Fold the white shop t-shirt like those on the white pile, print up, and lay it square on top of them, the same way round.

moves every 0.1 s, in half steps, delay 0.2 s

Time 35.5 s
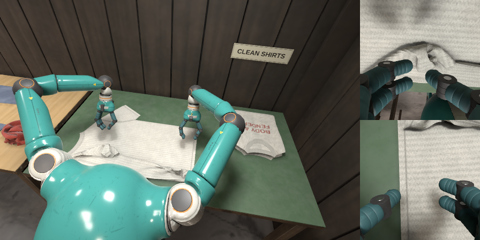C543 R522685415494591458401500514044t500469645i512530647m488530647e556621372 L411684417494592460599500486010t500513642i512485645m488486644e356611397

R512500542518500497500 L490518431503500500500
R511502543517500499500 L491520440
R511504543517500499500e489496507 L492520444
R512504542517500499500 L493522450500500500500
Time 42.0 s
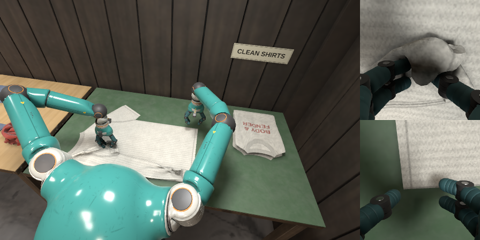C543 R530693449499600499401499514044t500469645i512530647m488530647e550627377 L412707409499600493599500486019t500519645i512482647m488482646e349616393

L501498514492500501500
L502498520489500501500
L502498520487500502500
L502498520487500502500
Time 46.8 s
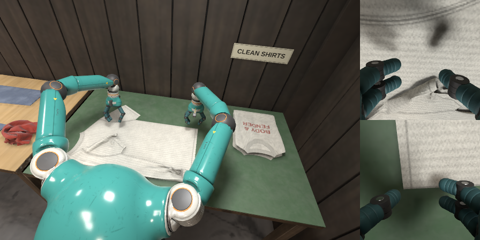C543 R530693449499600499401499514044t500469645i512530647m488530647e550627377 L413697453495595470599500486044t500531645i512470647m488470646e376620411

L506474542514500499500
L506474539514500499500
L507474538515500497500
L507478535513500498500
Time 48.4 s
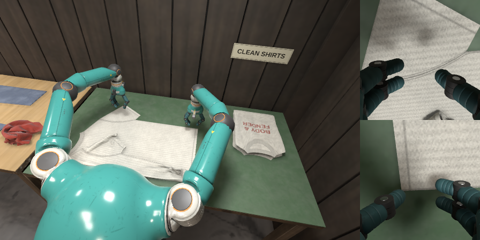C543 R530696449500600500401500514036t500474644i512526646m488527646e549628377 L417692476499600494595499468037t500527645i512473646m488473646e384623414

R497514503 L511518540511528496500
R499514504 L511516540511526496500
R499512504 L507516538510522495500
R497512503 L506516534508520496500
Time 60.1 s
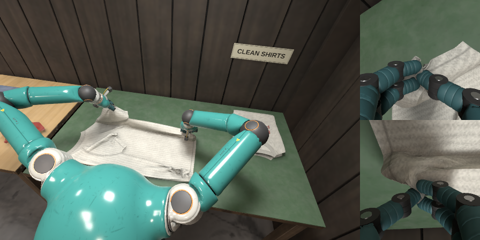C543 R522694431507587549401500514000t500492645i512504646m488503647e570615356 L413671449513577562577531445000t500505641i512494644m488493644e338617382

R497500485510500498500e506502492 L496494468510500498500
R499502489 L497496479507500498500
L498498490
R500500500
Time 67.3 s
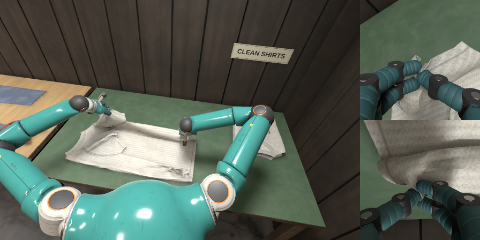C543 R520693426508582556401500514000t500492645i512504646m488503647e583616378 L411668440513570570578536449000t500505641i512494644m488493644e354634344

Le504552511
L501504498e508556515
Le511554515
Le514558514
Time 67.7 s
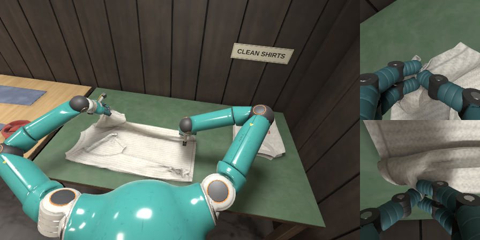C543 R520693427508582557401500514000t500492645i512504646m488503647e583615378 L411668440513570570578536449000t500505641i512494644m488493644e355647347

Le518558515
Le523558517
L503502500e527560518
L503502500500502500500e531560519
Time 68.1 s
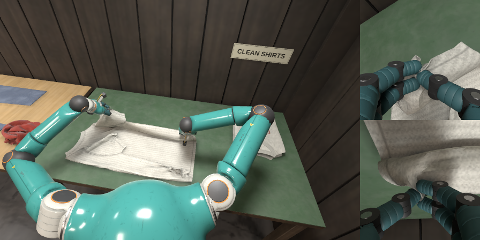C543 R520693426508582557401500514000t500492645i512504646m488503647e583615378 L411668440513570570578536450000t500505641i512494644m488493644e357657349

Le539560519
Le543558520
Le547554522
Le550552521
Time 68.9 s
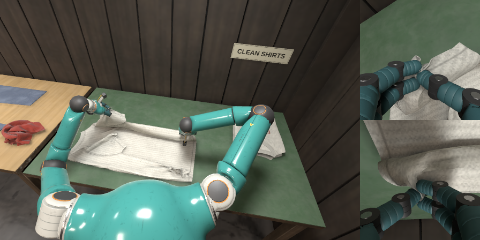C543 R520693426508582556401500514000t500492645i512504646m488503647e583615378 L411668440513570570578536449000t500505641i512494644m488493644e375682357

R500502497503500500500 L501506490503500500500e531530500
R500502494506500500500 L498508480511500499500e489528473
R498502490508500499500 L495512472518500497500e472536456
R498502490510500498500 L496516468521500497500e480546449
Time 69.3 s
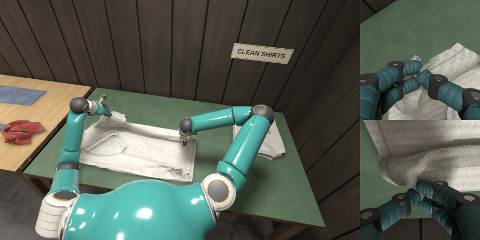C543 R521694426508581558401500514000t500492645i512504646m488503647e583615378 L411669439514569572578537450000t500505641i512494644m488493644e386689360

R501504490510500498500 L497518466521500497500e488552443
R501504490511500499500 L497520466521500497500i500518491e495554438
R501506490513500498500 L495522462522500495500e498556431
R499506489513500498500 L495526462524500497500e502558423
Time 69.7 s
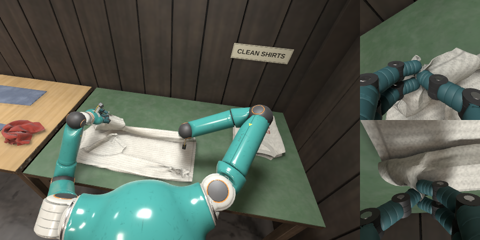C543 R520694424509577563401500514000t500492645i512504646m488503647e582616378 L410672432515556581579543456000t500505641i512494644m488493644e381699349

R499506489513500498500 L495526462524500497500e506556419
R499506489513500498500 L495528462521500497500e510552414
R499508489513500498500 L497530463519500495500e515546414
R499508489510500498500 L496530465518500497500e519540412
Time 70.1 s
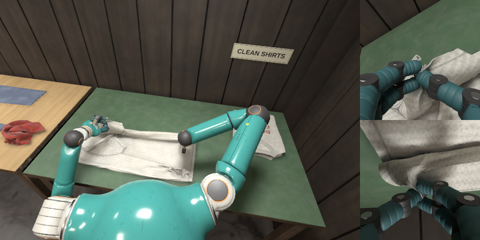C543 R520695422510569571401500514000t500492645i512504646m488503647e580619381 L409678422516539590580548465000t500505641i512494644m488493644e382714328

R499510489510500498500 L497532466517500499500e521536413
R501508490511500499500 L496534468517500499500e521530413
R501510490511500499500 L496536471515500497500e522524414
R499508492510500498500 L496534471515500497500e524516418
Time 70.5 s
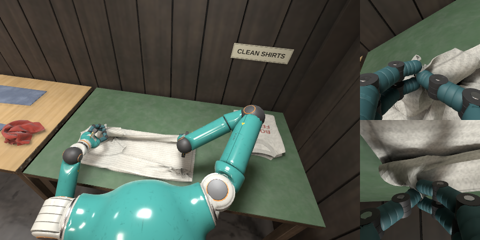C543 R520697420511564576401500514000t500492645i512504646m488503647e578620383 L408683415517528594581551470000t500505641i512494644m488493644e386720314

R499510492510500498500 L496534473513500498500e522512424
R499510492508500499500 L497534476510500498500e517506433
R500508494508502499500e483508511 L498532477510500498500e513502441
R500508494507500498500e477500512 L498530480508500499500e511500447
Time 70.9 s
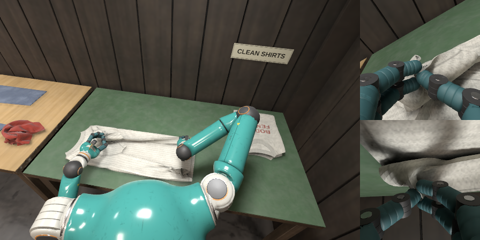C543 R520699418511558581401500514000t500492645i512504646m488503647e575624386 L407690409517518597582552476000t500505641i512494644m488493644e390724296

R500508494506500500500e473492511 L499528483506502500500e508496457
R500508494504500498500e467484511 L500524487506502500500e504494464
R500506497e472486508 L499518492e502496476
Re487494502 Le501500490
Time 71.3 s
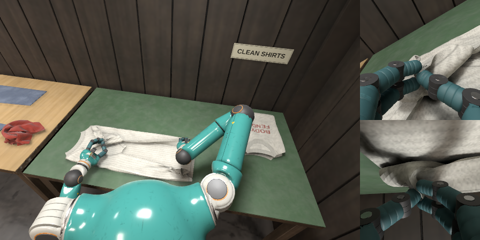C543 R520701417512554583401500514000t500492645i512504646m488503647e570624388 L407696405518513598582553478000t500505641i512494644m488493644e393724284

hold
hold
R500498500502500501500
hold
hold
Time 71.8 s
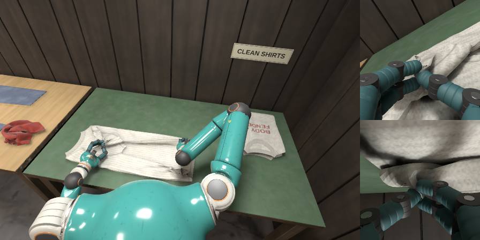C543 R520701416512553584401500514000t500492645i512504646m488503647e567623389 L407698404518512598582553479000t500505641i512494644m488493644e393724281

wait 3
Rt500528482i500479488m500476486 Lt500481489i500516492m500517491
Rt500511492i500495495m500493494 Lt500496497i500502498m500503497
Rt500486499i500518500m500517499 Lt500518503i500483502m500484502
Rt500474501i500524501m500529500 Lt500529504i500474502m500474502
Rt500471501i500530501m500531500 Lt500532504i500472502m500473502
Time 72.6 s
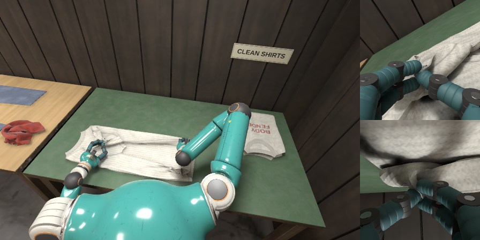C543 R520701416512553584401500514000t500492644i512506645m488505646e567623389 L407698404518512598582553478000t500507641i512491644m488491644e393724281

Rt500481501i500520501m500521501 Lt500518502i500483501m500484501
Rt500493500i500510500m500508500 Li500493500
Ri500502500 Lt500500501i500499500
Rt500501500 Lt500499500
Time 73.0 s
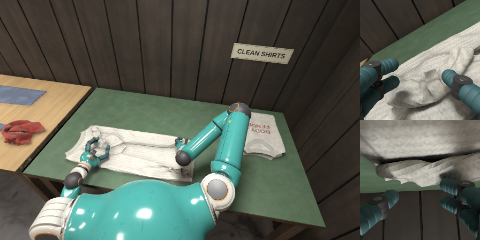C543 R520701416512553584401500514051t500465645i512533647m488534647e567623389 L407698404518512598582553479051t500535645i512466646m488467646e393724281

R500502500497500500500 L501500498
R501502498e496486499 L500502497
R501500498496500502500e493478496 L500502497
R498500496494500500500e487476497 L500500497
R498500496493500502500e484472494 L500500497
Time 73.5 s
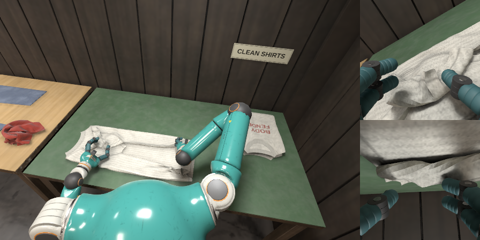C543 R520701416512554583401500514051t500466645i512533647m488534647e566620389 L407698404518512598582553479050t500534645i512466646m488467646e393724280

R500502494490500502500e481464492 L498500496498498499500
R500500494489500501500e479458490 L500500494
R498500493489500501500e482460490 L500500494499500502500
R499500492487502502500e492462488 L500500494497500500500
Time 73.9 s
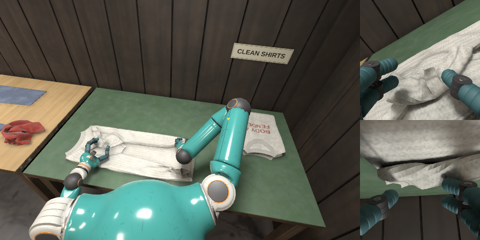C543 R520701415511558581401499514051t500466645i512533647m488534647e564615388 L407698403518512598582553479050t500534645i512466646m488467646e394724280

R501500490485502503500e496462483 L498500493497500500500
R499498486482500503500e500460479 L496496492496500502500
R497498482479498503500e514470478 L494496492493500502500
R498498480476500503500e535488480 L494492492490500499500
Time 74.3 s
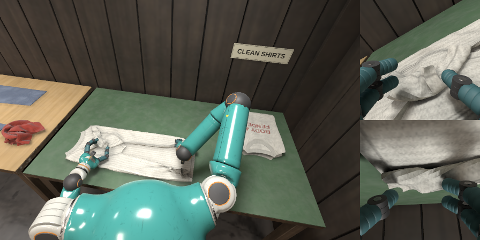C543 R520702413511566574401499515051t500466645i512533647m488534647e561607385 L407698402517513598582552478050t500534645i512466646m488467646e394724279

R500498482476500503500e545498481 L494488492489500501500
R501498483476500503500e548506480 L493488496485500503500
R499496486479500503500e545508483 L493488499485500503500
R498494493485500503500e532506487 L496488502489500501500
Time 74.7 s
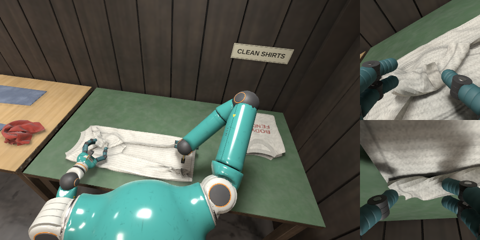C543 R520702409509578562401500514051t500466645i512533647m488534647e567603381 L405697400517520596582552475050t500534645i512466646m488467646e391723280

R500496497489500501500 L499492502492500501500
R501496498492500501500e518504491 L496490502493498502500e446474515
R501496498492500501500 L492486504493498502500e383428506
R501496498492500501500e516504493 L495490503493500502500e348386503
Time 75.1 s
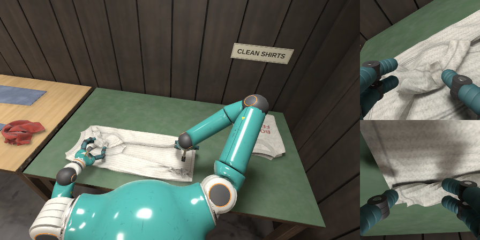C543 R519701407507586551401500514051t500466645i512533647m488534647e575605377 L404694400517530594581550470050t500534645i512466646m488467646e382720287

R500492500493500502500 L496492505493500502500e352356514
R501492498493500502500e516504493 L498490506492500501500e372338528
R501490498493500502500e515504492 L498488506492500501500e397322539
R501492498492500501500e514504493 L496490505492498501500e432354537
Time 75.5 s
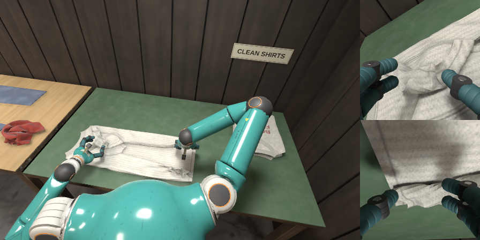C543 R520700406507588547401500515051t500466645i512533647m488534647e577605376 L404693401516535592580550467050t500534645i512466646m488467646e358700288

R501492498492500501500e514506493 L497488503492498501500
R501490498494500500500 L500488503492500501500
R501484498492500501500 L500482506486502501500
R501472498485500503500e523506485 L500472513477500502500
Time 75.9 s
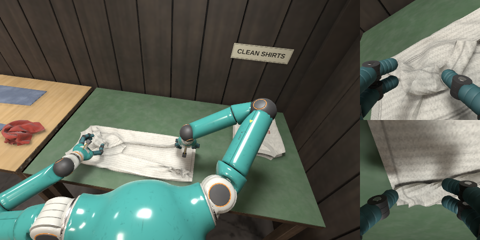C543 R520698406506591541401500515051t500466645i512533647m488534647e581606374 L404691402516542589580547464050t500534645i512466646m488467646e343670297

R504464498482500503500e528508482 L500464516472500505500
R506462500482500503500 L501462517471500504500
R501462498485500503500 L501464517471500504500
R501464498485500503500 L500468516473500504500
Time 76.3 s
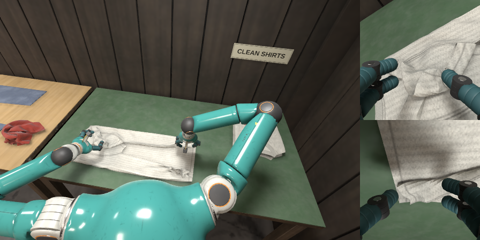C543 R520692405505595532401500515051t500466645i512533647m488534647e585607371 L404686404515555582579543457050t500534645i512466646m488467646e341656305

R503470500486500501500 L501472514475502502500
R502474501489500501500 L505476512477502502500
R502482501492500501500 L504482508486502501500
L502492504494500500500
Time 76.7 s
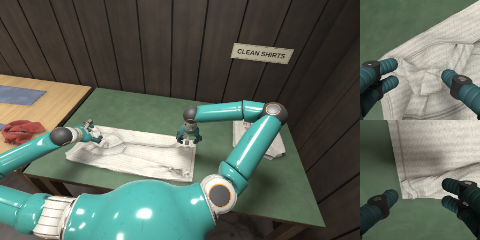C543 R521685404503598521401500514051t500466645i512533647m488534647e587605369 L404679407513570570578536449050t500534645i512466646m488467646e342648316

R500498500
L500500500500500500500
hold
hold
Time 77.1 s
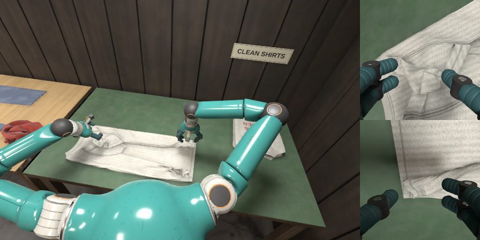C543 R521682405502598517401500514051t500466645i512533647m488534647e587605368 L404677408513575565578533446050t500534645i512466646m488467647e343648321

R492502509t500508500i500492500m500492500 L502504510493496499500t500495500i500505500m500505500
R486506520497500500500t500512500i500488500m500488500 L506510521484492500500
R481512531494500500500t500512500i500488500m500488500 L510516532477490499500t500495500m500505500
R478516539494500500500t500512500i500488500m500488500 L512520536473488498500t500499500i500501500m500501500
R474520541493500502500t500503499i500497499m500497499 L512522539470486498500t500492498i500506499m500506499
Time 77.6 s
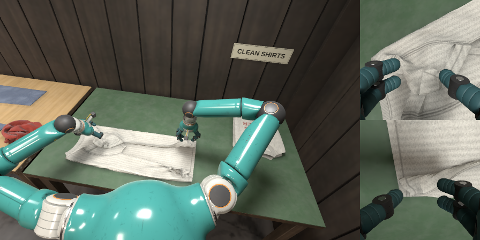C543 R518683408502599515401500514031t500475645i512524647m488524647e584605371 L405679412510581557581527447042t500530645i512470646m488471647e346652330

R472522542493500502500t500513496i500489497m500489497e459508533 L512526542466484500500t500498500i500503500m500502500
R473526545493500502500t500502500i500498500m500498500e456508534 L514530543466484500500t500493498i500505499m500506499
R471528544494500500500t500512496i500491497m500491497 L515534541466484500500t500502501i500500501m500500501
R475530536494500500500t500498502i500500501m500501501 L512538536467486501500
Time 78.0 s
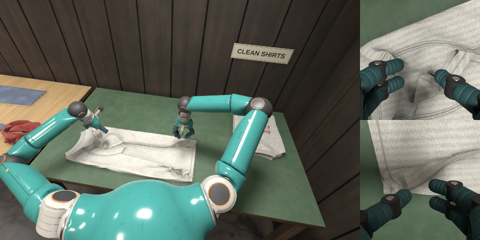C543 R513687416502599511401500514015t500484644i512516645m488516645e577606377 L407685420506592539586515451035t500526645i512474646m488474646e354656344

R479532532493500502500t500504499i500496499m500496499 L510538529472486502500
R481532526493500502500t500512495i500490497m500489497 L509538521477488502500m500499500
R483532520496500502500t500500501i500500501m500500501 L508538515480492502500e533498533
R487532515496500502500t500506498i500495499m500496499 L505536512482492503500e526492525
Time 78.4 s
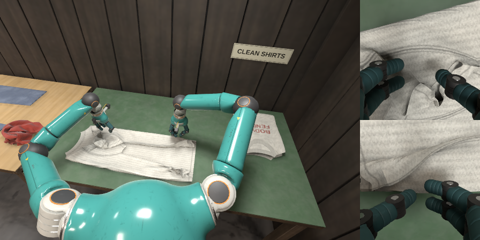C543 R507694424501600505401500515008t500488644i512512645m488513645e569610384 L409693427502598518591505459036t500527645i512473647m488474647e365658358

R490532512t500490505i500507503m500507503 L504534511485492503500e526498522
R492530509497500500500t500492503 L505532510489496501500
R496528505 L503530505492498501500
R497520503497500500500 L502522504494498500500
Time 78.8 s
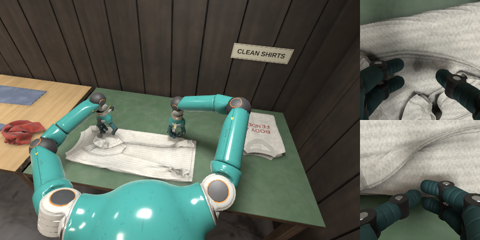C543 R504702427500600501401500514007t500488644i512512646m488512646e563616388 L410702429500600503593501464037t500527645i512473647m488474647e373658365

R499516502 L502516501494498500500
R499508502
L500502500
hold
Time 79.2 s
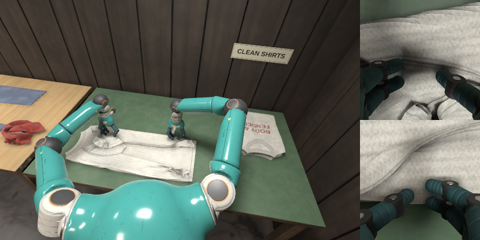C543 R504706428500600500401500514013t500484645i512514646m488514646e562618390 L410706430500600499594500465037t500527645i512473647m488474647e375659366

hold
R501500498 L500500497
R504502495 L498502493
R505502494 L498502490
R506500492 L498500487
